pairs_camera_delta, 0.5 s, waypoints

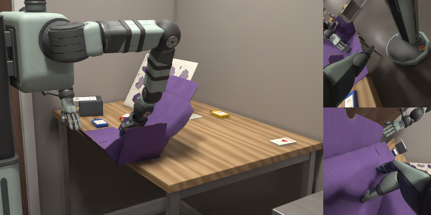R -126 145 1574, 2 95 31, -59 -24 77, 81, tips 13 -9 104, 17 81 106, 4 88 106, -11 91 102. L -402 77 1772, -15 94 30, -55 -33 76, 24, tips 47 -87 62, 22 -119 84, 4 -129 85, -14 -122 82. Base. Camera 1307, 1 -97 -25

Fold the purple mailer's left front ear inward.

R: position x=+3 y=+14 z=-2 rotation rx=-1.6 ry=+0.4 rz=-0.5 grip=-14 thumb thumb_x=+4 thumb_y=+11 thumb_z=+3 index index_x=+0 index_y=-2 index_z=+0 middle middle_x=+0 middle_y=-12 middle_z=+2 ring ring_x=+1 ring_y=-1 ring_z=+0 | L: position x=+8 y=+16 z=-56 rotation rx=-3.7 ry=-12.8 rz=+5.9 grip=-1 index index_x=+0 index_y=-1 index_z=-2 middle middle_x=+0 middle_y=-1 middle_z=-1 ring ring_x=+0 ring_y=+0 ring_z=+0 | base forward=+0 left=+0 turn_left=+0.0
